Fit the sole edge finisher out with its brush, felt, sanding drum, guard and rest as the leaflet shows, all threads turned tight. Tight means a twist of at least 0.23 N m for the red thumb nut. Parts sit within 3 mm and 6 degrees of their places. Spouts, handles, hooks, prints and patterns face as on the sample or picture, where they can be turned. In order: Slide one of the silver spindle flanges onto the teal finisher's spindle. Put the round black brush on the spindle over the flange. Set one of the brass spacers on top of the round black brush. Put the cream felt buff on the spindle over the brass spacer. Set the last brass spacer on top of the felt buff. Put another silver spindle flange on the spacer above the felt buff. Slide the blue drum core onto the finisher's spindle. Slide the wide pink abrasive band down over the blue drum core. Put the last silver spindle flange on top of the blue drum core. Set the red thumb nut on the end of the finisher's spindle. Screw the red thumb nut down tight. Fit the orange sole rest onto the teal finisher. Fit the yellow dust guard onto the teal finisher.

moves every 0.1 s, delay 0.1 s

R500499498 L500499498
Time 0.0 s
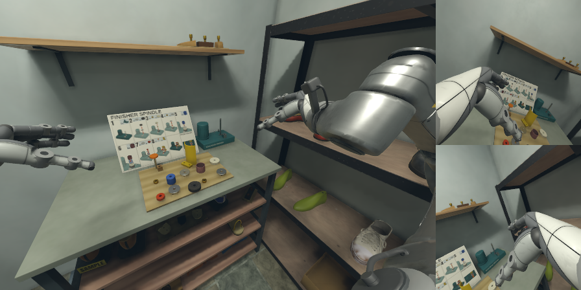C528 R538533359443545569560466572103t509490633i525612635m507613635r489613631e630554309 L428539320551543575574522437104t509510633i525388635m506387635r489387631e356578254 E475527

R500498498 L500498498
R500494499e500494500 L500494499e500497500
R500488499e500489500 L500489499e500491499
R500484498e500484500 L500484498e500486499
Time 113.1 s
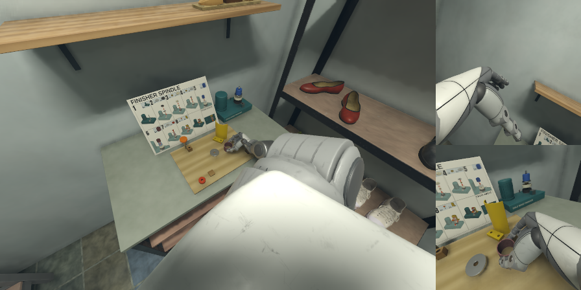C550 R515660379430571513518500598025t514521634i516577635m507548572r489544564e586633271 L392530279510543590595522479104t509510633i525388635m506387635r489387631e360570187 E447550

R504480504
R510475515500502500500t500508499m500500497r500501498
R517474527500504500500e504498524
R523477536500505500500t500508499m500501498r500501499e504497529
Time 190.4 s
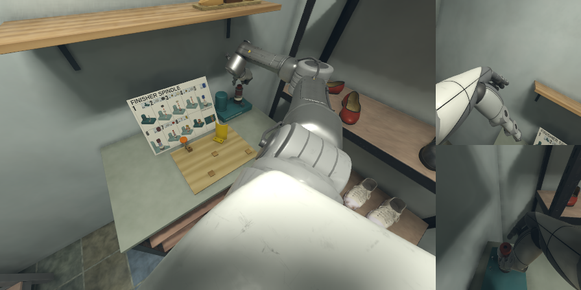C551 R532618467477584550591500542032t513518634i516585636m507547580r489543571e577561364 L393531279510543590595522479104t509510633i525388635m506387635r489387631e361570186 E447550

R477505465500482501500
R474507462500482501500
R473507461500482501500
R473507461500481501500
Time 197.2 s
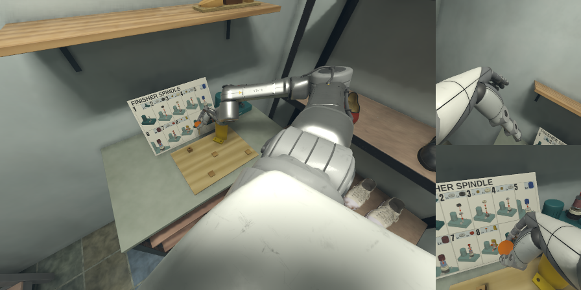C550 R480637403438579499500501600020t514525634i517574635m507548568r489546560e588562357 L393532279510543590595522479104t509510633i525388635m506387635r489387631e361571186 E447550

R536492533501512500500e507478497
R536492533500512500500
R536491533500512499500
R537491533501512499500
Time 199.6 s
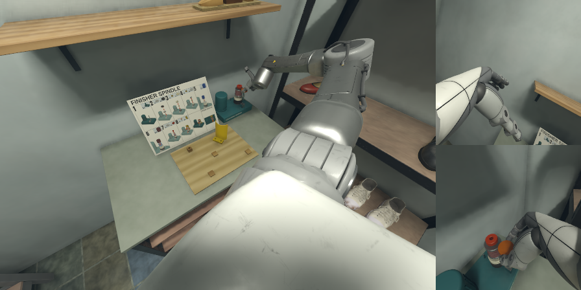C550 R544628463452579539564501577020t514525634i517574635m507548568r489546560e589548357 L393531279510543590595522479104t509510633i525388635m506387635r489387631e361571186 E447550

R501506498499500501500
R501507498
R500506498
R500506498
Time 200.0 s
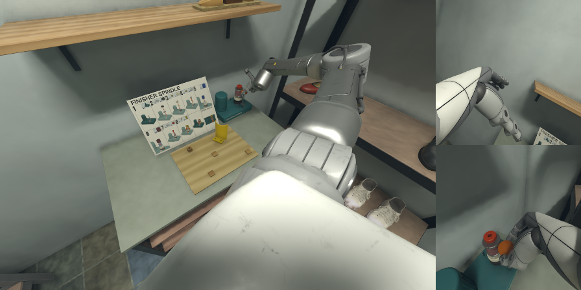C551 R544632463451579538564503577020t514525634i517574635m507548568r489546560e589551357 L393531279510543590595522479104t509510633i525388635m506387635r489387631e361571186 E447550

R500507498
R500508498
R500509499
R500510498t503512498i500489498m500501499r499501500
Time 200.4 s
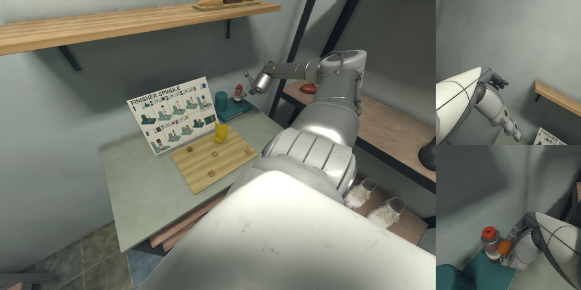C550 R544636463451579538564503577020t514525634i517574635m507548568r489546560e589555357 L393531279510543590595522479104t509510633i525388635m506387635r489387631e361571186 E447550

R500509498
R500506498
hold
hold
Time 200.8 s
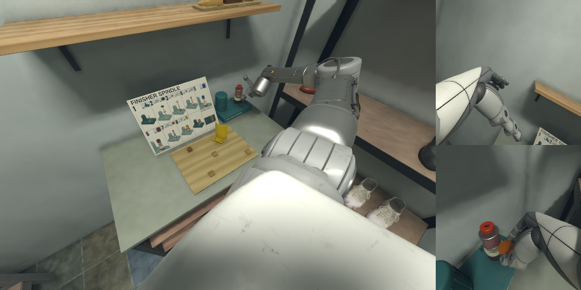C551 R544639463451579538564502577020t514525634i516575636m507549567r488547560e588558357 L393531279510543590595522479104t509510633i525388635m506387635r489387631e361571186 E447550

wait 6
Rt501506499i501494499
Rt500500499i500499500
Rt500499500i500501500
R501498498
Rt500499500i500501500
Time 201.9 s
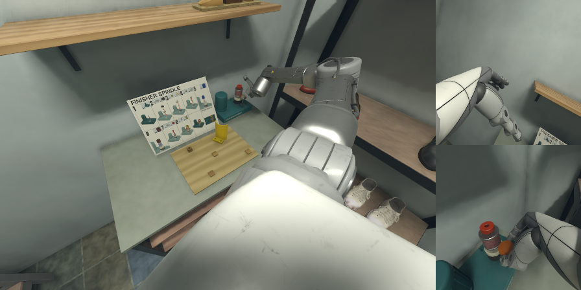C550 R544639463451579538564502577023t514524634i516577636m507549567r488547560e589558357 L393531279510543590595522479104t509510633i525388635m506387635r489387631e361571186 E447550

R500498498i500501500
Rt499495500i500505500m500500501
Rt499494500i500507500m500499506r500498505
Rt499496500i500505500
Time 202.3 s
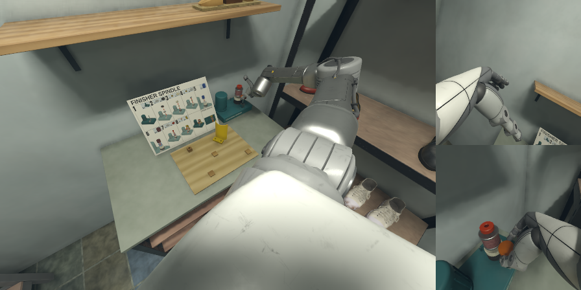C550 R544639463451579538564502577027t514521634i516580636m507549568r488547560e589558357 L393531279510543590595522479104t509510633i525388635m506387635r489387631e361571186 E447550

Rm500500506r501499506
Rm500500506r501499506
Rm500500506r501499506
Rm500499505r500499504
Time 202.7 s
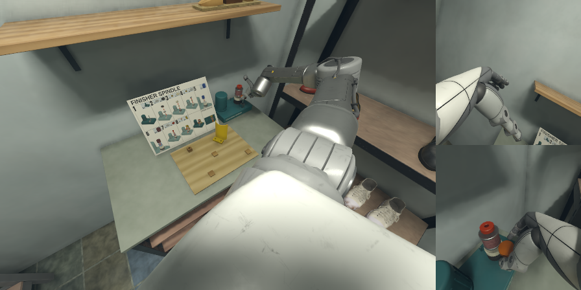C550 R544639463451579538564502577031t513518634i516583636m507548576r489544568e589558357 L393531279510543590595522479104t509510633i525388635m506387635r489387631e361571186 E447550

hold
hold
Re501507499
Re505516495
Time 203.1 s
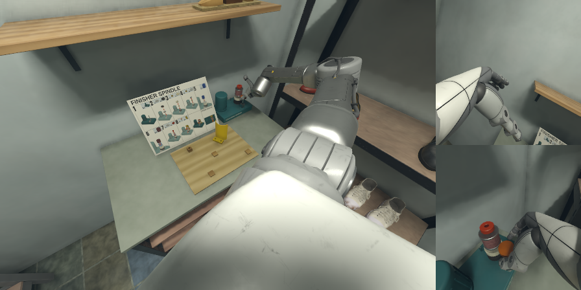C550 R544639463451579538564502577031t513518634i516583636m507547580r489544571e589559357 L393531279510543590595522479104t509510633i525388635m506387635r489387631e361571186 E447550

Re508524491
Re507528491
Re506530490
Re504531490
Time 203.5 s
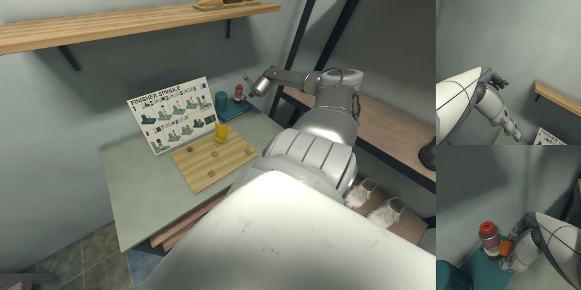C550 R544639463451579538564503577031t513518634i516583636m507547580r489544571e592569353 L393531279510543590595522479104t509510633i525388635m506387635r489387631e360571186 E447550

Re501528492
hold
hold
hold
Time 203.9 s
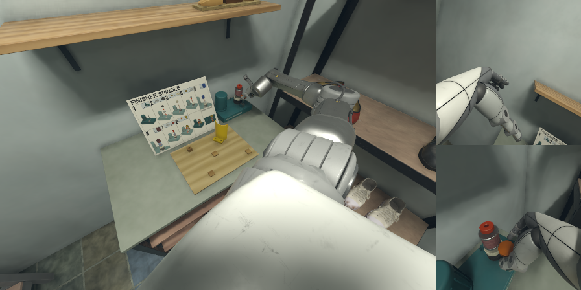C550 R544639463452579538564503577031t513518634i516583636m507547580r489544571e593576350 L393531279510543590595522479104t509510633i525388635m506387635r489387631e360571186 E447550

R500488498
R500476498
R501464498e505480501
R500458498e505477501
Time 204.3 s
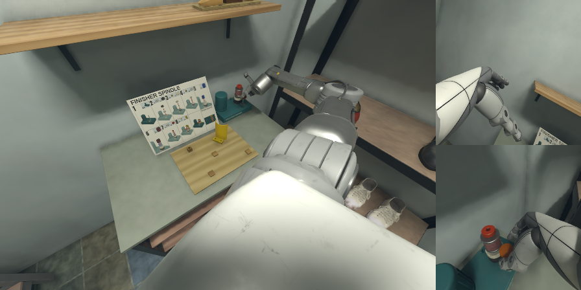C551 R544633463452579538564502577031t513518634i516583636m507547580r489544571e595570350 L393531279510543590595522479104t509510633i525388635m506387635r489387631e361571186 E447550

R500464498
R500475498
R500487499
R500495499
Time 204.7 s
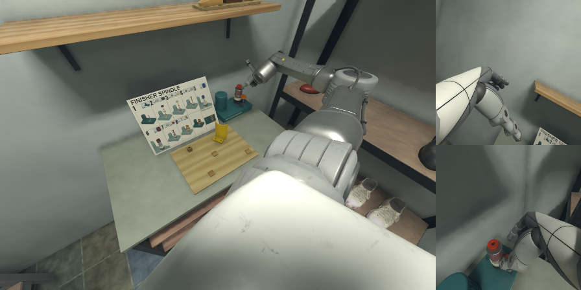C550 R544619463452579538564502577031t513518634i516583636m507547580r489544571e596562350 L393531279510543590595522479104t509510633i525388635m506387635r489387631e361570186 E447550

hold
hold
hold
Rt500497501i501504501m499500505
Rt498489501i504514501m498505524
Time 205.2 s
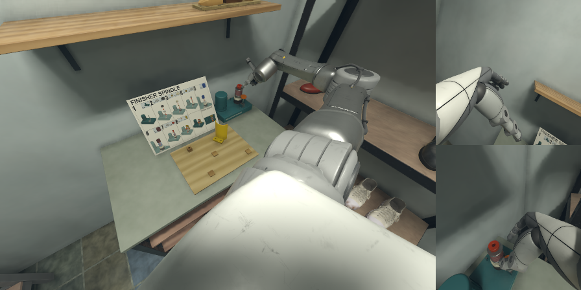C550 R543619463451579538564502577031t513518634i516583636m507547580r489544571e596562350 L393531279510543590595522479104t509510633i525388635m506387635r489387631e360570186 E447550

Rt497479501i505520501m498529547
Rt496476498i506519499m500554547
Ri503515498m501555530
Rt499491498i505508498m501539509
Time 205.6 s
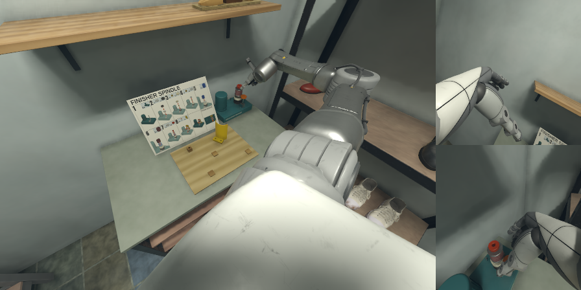C550 R544619463451579538564502577083t510495634i522605637m506584632r489544571e596562350 L393531279510543590595522479104t509510633i525388635m506387635r489387631e360570186 E447550

Rm501519501
hold
R500499497t501504501i501500500m500498500
R497500491500497498500t501508501i500495501m500492500
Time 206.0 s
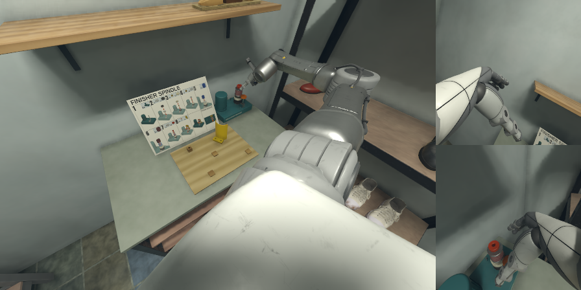C550 R543619463451579538564502577103t509490633i526612635m507612636r489544571e596562350 L393531279510543590595522479104t509510633i525388635m506387635r489387631e360570186 E447550

R493500483500493497500t502510501i500492501m500489500
R489501474500488495500t502510500i500490500m500489500
R486503466499485494500t502510500i500490500m500489500
R483504462499484493500t502510500i500491499m500489500
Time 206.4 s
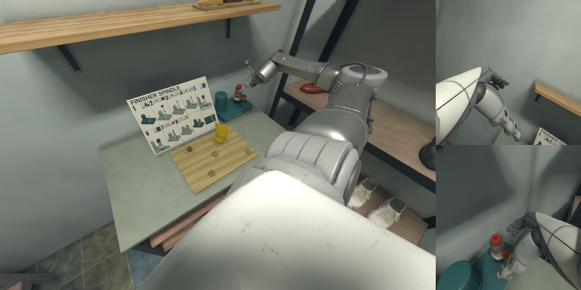C551 R540620454452582531553499585082t511502634i526602636m507599636r489544571e600557347 L393531279510543590595522479104t509510633i525388635m506387635r489387631e360570186 E447550

R482504462499483493500t502510500i500491500m500489500e510490491
R482504462499482493500t502510500i500490500m500489500
R483504462498483493500t502510500i500490500m500489500
R482504461498483492500t502510500i500489500m500489500
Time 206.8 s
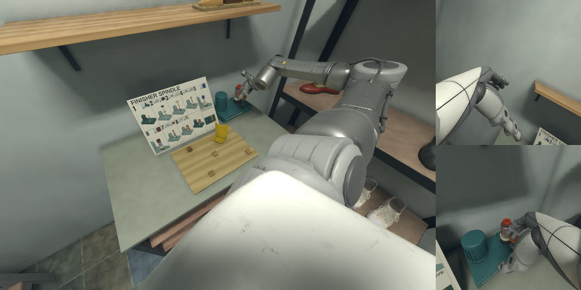C550 R532623438455587519530495595057t513514634i526590636m507585636r489544571e604553343 L393531279510543590595522479104t509510633i525388635m506387635r489387631e361571186 E447550

R481504461499482492500t502509500i500489500m500489500
R481504461499482493500t501509500i500489500m500494500
R481504461498483493500t501509500i500494499m500494499
R482504461498483493500t500503500i500494500e499491500
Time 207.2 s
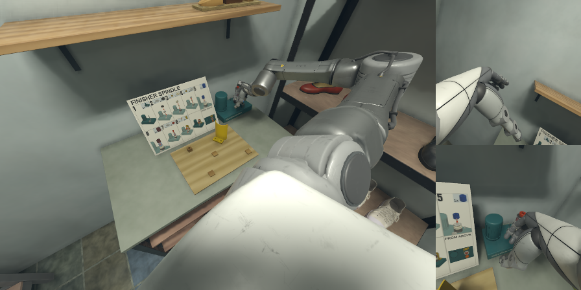C550 R524625421462592506504495600033t514525634i526576636m506574636r489544571e605548342 L393531279510543590595522479104t509510633i525388635m506387635r489387631e361571186 E447550

R482504462499483493500t500503500i500496500m500497500e501501499
R483504463499483493500i500499500m500499500e499501501
R483503465498484494500t500507499i499497499m500497499r500500499
R488503472498488495500t500502500i500499500m501500500r500500501
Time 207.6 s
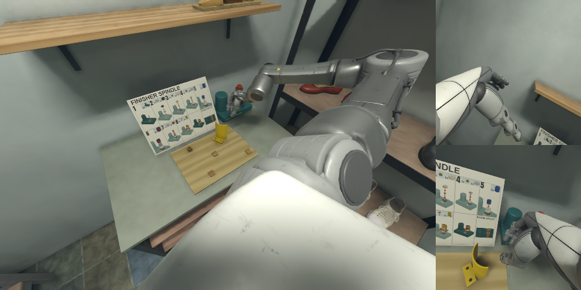C550 R516628405473596497479497598026t515529634i526572635m506571635r489544571e605547342 L393531279510543590595522479104t509510633i525388635m506387635r489387631e360571186 E447550

R492501482499492497500t500502500i500498500m500499500r500500501
R496500490t500498501m500501501
Rt500499500
R500499499500500500500m500501500
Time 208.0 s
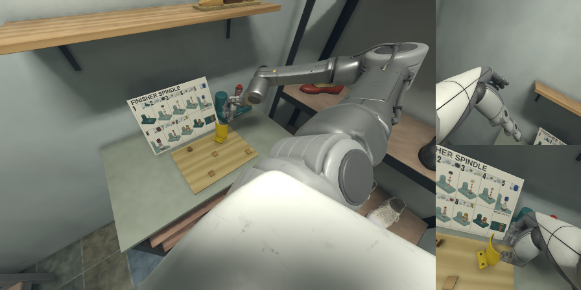C550 R513629399477597493469500595023t515531634i526570635m507570635r489544572e605545343 L393531279510543590595522479104t509510633i525388635m506387635r489387631e361571186 E447550

Ri500501500
R500500498
R498507497
R496514496
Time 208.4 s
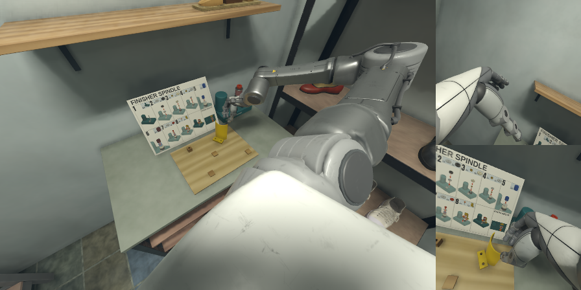C550 R513630399477597493469500595024t515531634i526571635m507571635r489544572e604545343 L393531279510543590595522479104t509510633i525388635m506387635r489387631e361571186 E447550

R496516496
R498515497
R499513497
R499511498
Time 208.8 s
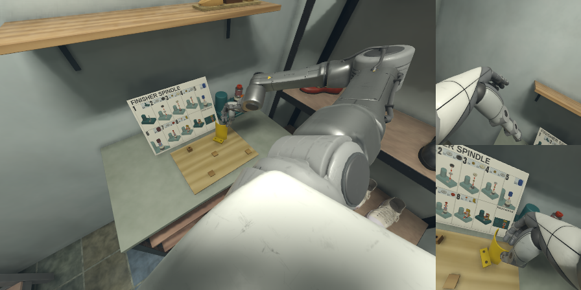C550 R511637398477597493469500595024t515531634i526571635m507571635r489544572e602549346 L393531279510543590595522479104t509510633i525388635m506387635r489387631e361571186 E447550

R500506498
hold
hold
hold
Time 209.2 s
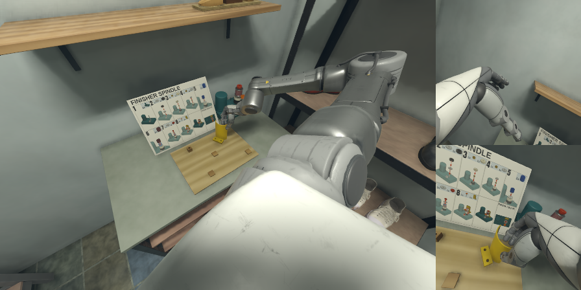C550 R511640398477597493469500595024t515531634i526571635m507571635r489544572e602550346 L393531279510543590595522479104t509510633i525388635m506387635r489387631e361571186 E447550

Rt500503500i500497500m500497500
Rt501504500i500496500m500495500
Rt501504500i500495500
Rt501504500i500495500m500495500
Ri500495500m500495500
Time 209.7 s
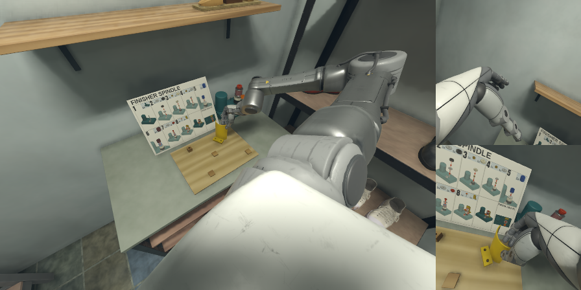C550 R511640398477597493469500595014t516535634i526566635m507566635r489544572e602550346 L393531279510543590595522479104t509510633i525388635m506387635r489387631e361571186 E447550

Rt500503500i500495500m500495500
Rt501503500i500495500m500495500
Rt501503500i500495500m500495500
Rt501503500i500495500m500495500
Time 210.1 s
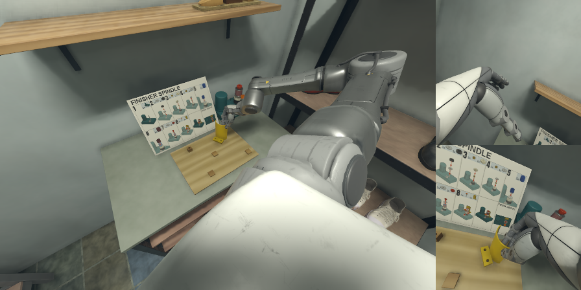C550 R511640398477597493469500595004t517539634i526560636m507559635r489544572e602550346 L393531279510543590595522479104t509510633i525388635m506387635r489387631e361571186 E447550

Rt501503500i500495500m500495500
Rt500502499i500499499m500499499
Rt501509497i499497498m500497498r500500498
Rt501515494i498494497m499495496r500500497
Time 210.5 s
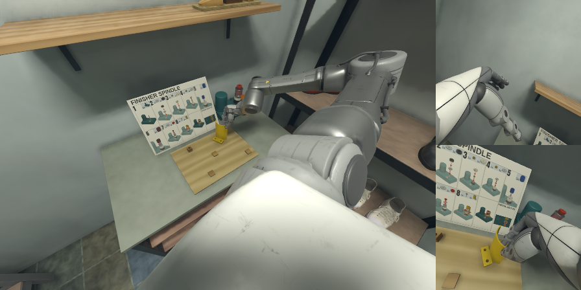C550 R511640398477597493469500595001t517540634i526558635m507557635r489544571e602550346 L393531279510543590595522479104t509510633i525388635m506387635r489387631e361571186 E447550

Rt501516494i498493497m499493496r500500497
Rt501515495i498492497r500500497
Rt501514495r500500497
Rt501514495r500500497
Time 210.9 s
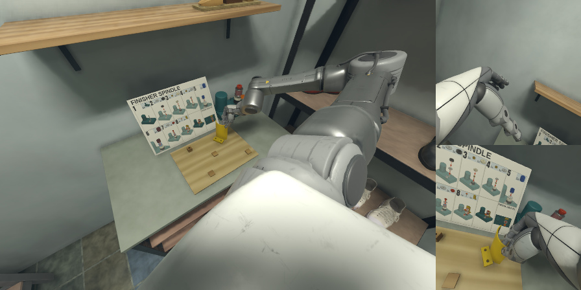C550 R511640398477597493469500595000t517541633i525557635m506557635r489544567e602550346 L393531279510543590595522479104t509510633i525388635m506387635r489387631e361571186 E447550

Rt501515495r500500497
Rt501515495r500501497
Rt501515495r500501497
Rt501515495r500501497
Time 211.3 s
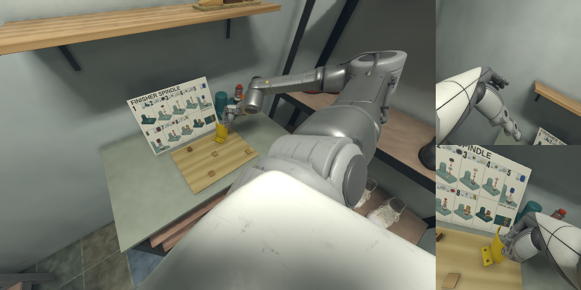C550 R511640398477597493469500595000t517541634i525557635m506557635r489545563e602550346 L393531279510543590595522479104t509510633i525388635m506387635r489387631e361571186 E447550

Rt501515495
Rt500515495r500501498
Rt500515495
Rt500515495r500502499
Rt500515494
Rt500515494
R501496498500501500500t500515494
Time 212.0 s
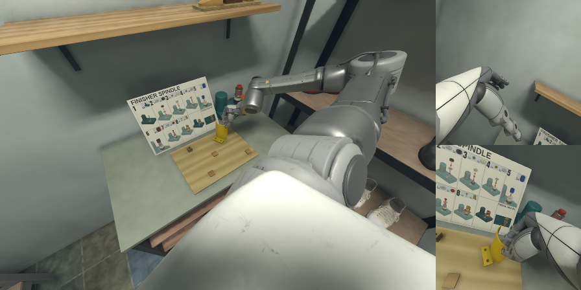C550 R511640398477597493469500595000t517541634i525557635m506557635r489547560e602550346 L393531279510543590595522479104t509510633i525388635m506387635r489387631e361571186 E447550

R502490497t500514495e498491501
R502489496500504500500t500514495
R501493497500510500500t500514495
R501497498500514500500t500514495
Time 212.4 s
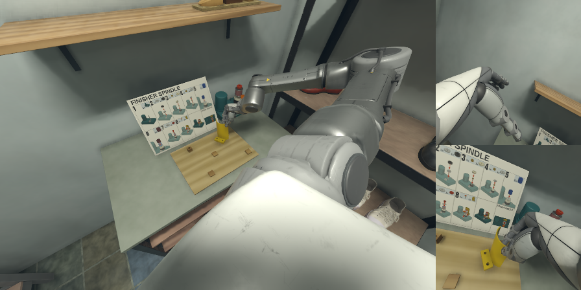C550 R512637397477597494474500597000t517541634i525557635m506557635r489547560e603551345 L393531279510543590595522479104t509510633i525388635m506387635r489387631e361571186 E447550

R501498497500516500500t500514495
R502498497500517500500t500514495
R501498497500518500500t499514495
R501498497501518500500t499514495
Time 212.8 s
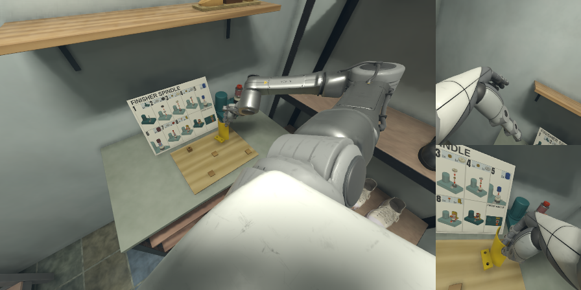C550 R512637397476597499499500600000t517541634i525557635m506557635r489547560e603559345 L393531279510543590595522479104t509510633i525388635m506387635r489387631e361571186 E447550

R501498497501517499500t499514495
R501498497500517499500t499514495
R501498497500517500500t499514495
R501499497500517500500t499514495
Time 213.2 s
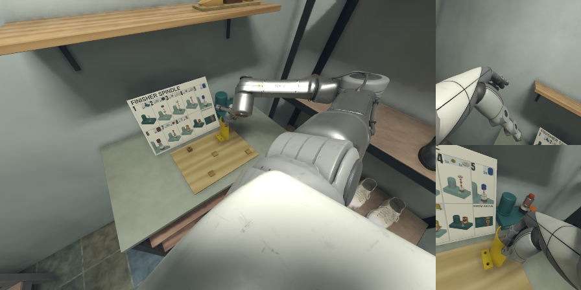C550 R513636396477597506526500597000t517541634i525557635m506557635r489547560e600566347 L393531279510543590595522479104t509510633i525388635m506387635r489387631e361571186 E447550

R501499496500517499500t499514495m500494497
R501499496500517499500t499514495
R501499497500517500500t499514495
R501499497500517500500t499514495
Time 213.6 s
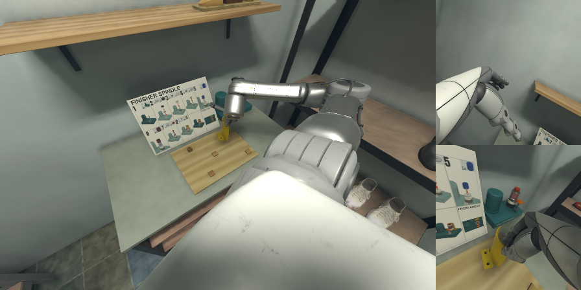C550 R513636396479597512550500587000t517541634i525557635m507557635r489547560e594573350 L393531279510543590595522479104t509510633i525388635m506387635r489387631e361571186 E447550

R502499497500516500500t499514495
R501499497500513500500t499514495e487506509
R501499498500509499500t499514495
R501499498500505499500t499514495e492499506
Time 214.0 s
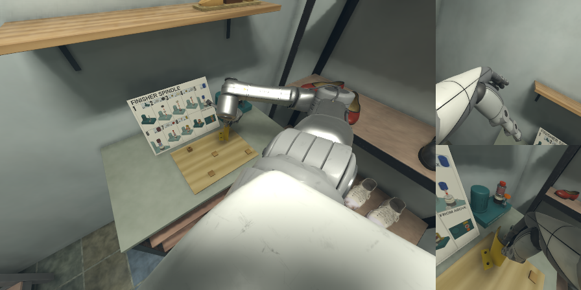C550 R514636395482597517568500574000t517541634i525557635m507557635r489547560e590576353 L393531279510543590595522479104t509510633i525388635m506387635r489387631e361570186 E447550

R500499498500502500500t498514495
Rt498514494
Rt498514494
R501498499t498514495
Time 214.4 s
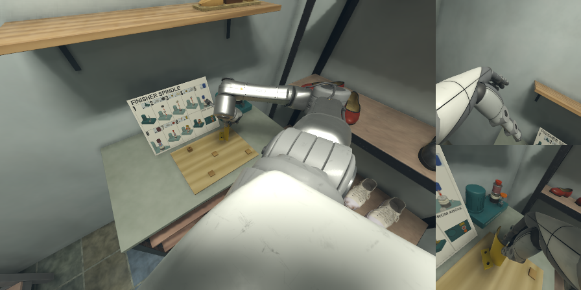C550 R514637395483597517570500571000t517541633i525557635m507557635r489547560e589576354 L393531279510543590595522479104t509510633i525388635m506387635r489387631e361571186 E447550

R501500499502500500500t498514495
R500503498505500500500t498514495e496498503
R500506497506500500500t498514495e495497504
R500506498504500500500t498514495e496499503
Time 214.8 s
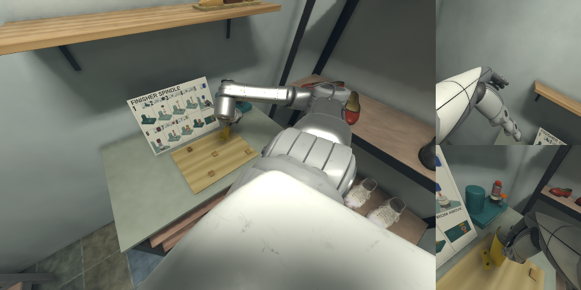C550 R514638395483596521570496571000t517541633i525557635m507557635r489547560e588575355 L393531279510543590595522479104t509510633i525388635m506387635r489387631e361570186 E447550

R500504498502500500500t498514495e497500502
Rt498514495
Rt498514495
Rt498514495
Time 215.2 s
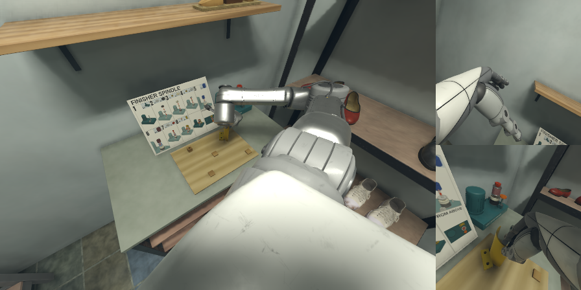C550 R514640395483596524570494571000t517541633i525557635m507557635r489547560e588575355 L393531279510543590595522479104t509510633i525388635m506387635r489387631e361571186 E447550

Rt498514495
R500499499t499507498i499496499m500497499
Rt500501500i500500501m500499500
Rt500499500i500501500m500501500
hold
Rt500500499i500501499m500501499
